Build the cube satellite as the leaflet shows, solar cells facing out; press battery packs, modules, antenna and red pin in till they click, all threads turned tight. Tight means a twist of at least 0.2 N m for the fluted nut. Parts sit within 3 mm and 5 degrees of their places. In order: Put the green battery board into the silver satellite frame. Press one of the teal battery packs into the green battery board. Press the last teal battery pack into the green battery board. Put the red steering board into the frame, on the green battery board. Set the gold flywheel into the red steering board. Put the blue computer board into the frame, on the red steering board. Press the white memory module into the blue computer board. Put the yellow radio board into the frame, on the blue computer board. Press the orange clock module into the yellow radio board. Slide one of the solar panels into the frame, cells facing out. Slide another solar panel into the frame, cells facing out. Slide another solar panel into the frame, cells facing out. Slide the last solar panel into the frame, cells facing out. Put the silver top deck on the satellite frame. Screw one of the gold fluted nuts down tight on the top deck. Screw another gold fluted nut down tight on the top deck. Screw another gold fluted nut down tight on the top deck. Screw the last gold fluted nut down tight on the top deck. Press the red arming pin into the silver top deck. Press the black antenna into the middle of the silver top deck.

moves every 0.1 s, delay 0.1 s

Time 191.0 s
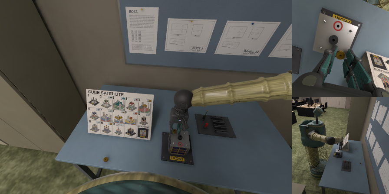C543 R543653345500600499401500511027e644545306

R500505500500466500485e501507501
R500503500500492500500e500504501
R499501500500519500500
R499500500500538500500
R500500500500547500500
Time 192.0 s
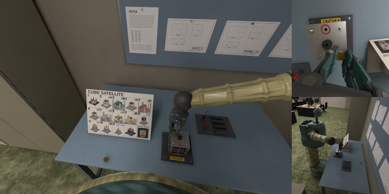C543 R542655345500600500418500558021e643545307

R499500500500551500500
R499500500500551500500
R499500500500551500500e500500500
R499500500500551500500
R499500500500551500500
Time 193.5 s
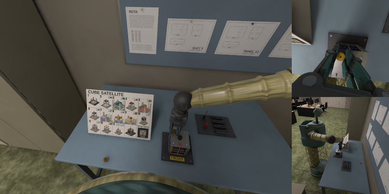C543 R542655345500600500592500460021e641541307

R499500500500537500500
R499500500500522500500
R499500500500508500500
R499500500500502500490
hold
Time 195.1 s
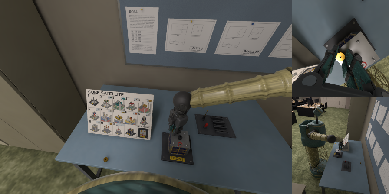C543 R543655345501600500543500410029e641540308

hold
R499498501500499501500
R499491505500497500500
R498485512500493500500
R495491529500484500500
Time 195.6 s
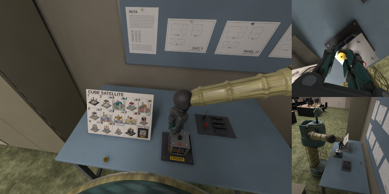C543 R542653346500600500544500410027e641539307

R494501545500476500520
R493508553500472500500
R492510553500472500500e482520522
R490510552500471500500e481524523
R489510551501471500500e479521522
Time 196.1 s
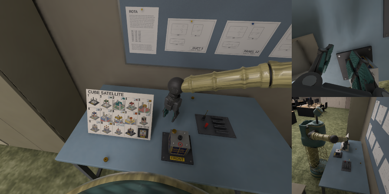C543 R539654372500600499581499442047e633544316

R486511552501471500500
R483512551501470500500
R480512549501469500500
R478511548502470501500
R474511547502470501500
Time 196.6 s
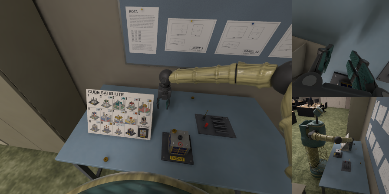C543 R530660400500600499600500496047e618557329

R471512545502469500500
R467511542502470500500
R464511540501471500500
R462511538501471500500
R461512536502471500500
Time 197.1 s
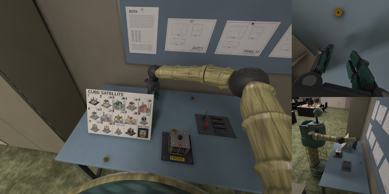C543 R513666424500600499586501550047e594570341

R461511535502472500500
R463511532502474500500
R470511526501479500500
R478510519501485500500
R487507512502491500500
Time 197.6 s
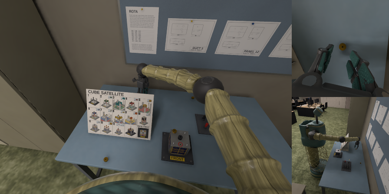C543 R495672441500600498554501584047e565584347

R494504505502496500500
R498501502501498500500
R498500500
R499500500
hold
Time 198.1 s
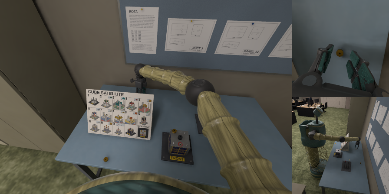C543 R492674443500600500548501588047e557587347

R501501500501500500486
R502507499
R502514498
R502516498
R502515499
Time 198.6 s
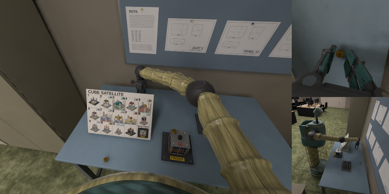C543 R493678443500600500548500588033e558589347

R501513499
R500510499
R500505500
hold
hold
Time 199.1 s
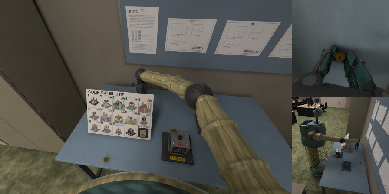C543 R493683442500600500548500588033e557592346

R500500500500501500478
R500500500
R499500500500500500500
hold
hold
hold
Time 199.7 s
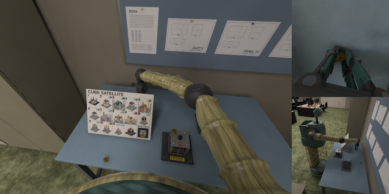C543 R493684443500600500549500587020e557593346

R504488497500498500500
R509477493500495500500
R523473485500488500500
R535477476499480500500
R542481472499477501500
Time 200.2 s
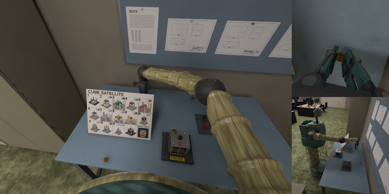C543 R500675438500600501536499593020e568586346

R543485470499476500500
R545487469499475500500
R544487469499475500500
R545488467499474500500
R542488466499473500500
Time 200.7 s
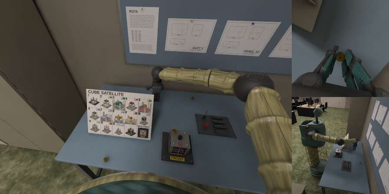C543 R523667421500600502490498600020e601575339

R539488463498473500500
R535487459498472499500
R530486456499471499500
R525486453499470500500
R519486451499471500500
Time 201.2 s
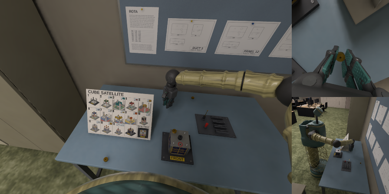C543 R542660399500600501441499581020e627567325

R513487449499471500500
R507488447499471499500e527492476
R502488447499472499500
R497488446499473500500
R493488447499474500500
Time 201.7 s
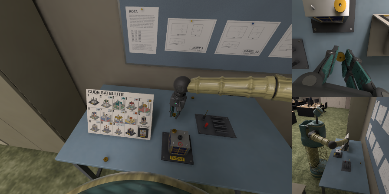C543 R547653370500600501408499539020e644561311

R490488446499474499500e510491488
R489489446498474499500e509495490
R489490447499475500500
R491492450499476500500
R492497457499479500500
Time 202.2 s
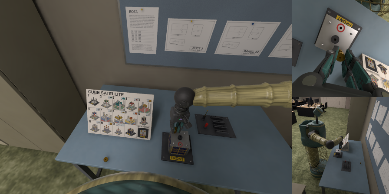C543 R541648341500600501400500491020e650557304

R493502466499483500500
R495506479499490500500
R497508490499495500500e500508502
R499508497
R500506499
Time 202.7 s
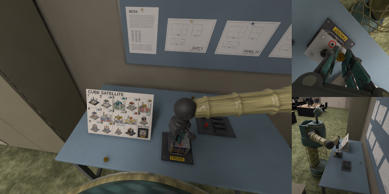C543 R539650328500600500405500470020e651556303

hold
hold
hold
R499503500
R499507500
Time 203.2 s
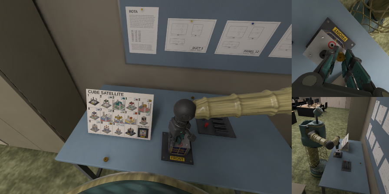C543 R539651328500600500405500470020e651558303

R499507500
R499505500
R500504500
R500505500500502500500
R500503500500514500500
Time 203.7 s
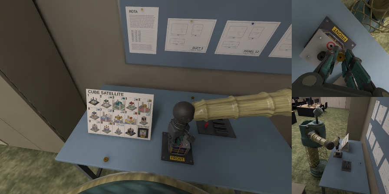C543 R539654328500600500405500470020e650559304

R500501500500528500500e500504500
R500500500500539499500
R500500500500547500500e501506499
R500500500500550500500
R500500500500551500500e500506500
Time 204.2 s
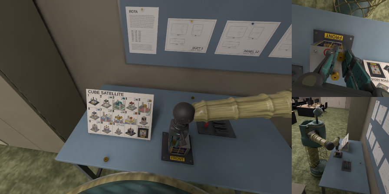C543 R539655328500600500407500536020e651561304

R500500500500551500500
R500500500500551500500e502506499
R500500500500551500500
R500500500500551500500e500506500
R500500500500550500500
